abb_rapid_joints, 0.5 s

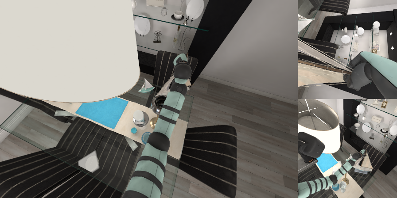R joints 2 43 76 -9 -57 -60, 778 -22 1320, 61 -51 -60, 64 77 0, 0, tips 16 45 121, 21 56 125, 5 56 124, -11 53 122, -29 54 109. Torso joints 539. Base. Camera 257 22 1803, 40 16 -90, 36 -93 0
MoveAbsJ [2.2,43.1,75.5,-9.3,-57.1,-60.2], vmax, fine, tool0;
g_MoveTo 0.0;
Set_thumb [16.3,44.8,120.8];
Set_index [21.2,55.6,124.7];
Set_middle [5.0,55.6,123.7];
Set_ring [-11.3,53.5,121.9];
Set_little [-29.5,53.7,109.4];
Set_torso [539.0];
Set_base [0.0,0.0,0.0];

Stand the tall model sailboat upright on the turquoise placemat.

MoveAbsJ [-7.1,38.2,85.6,3.8,-62.4,-68.0], vmax, fine, tool0;
Set_thumb [18.5,68.8,107.8];
Set_index [19.2,35.0,114.8];
Set_middle [5.0,44.6,117.7];
Set_ring [-11.4,52.1,121.6];
Set_little [-29.8,53.8,109.4];
Set_base [0.2,0.0,0.0];
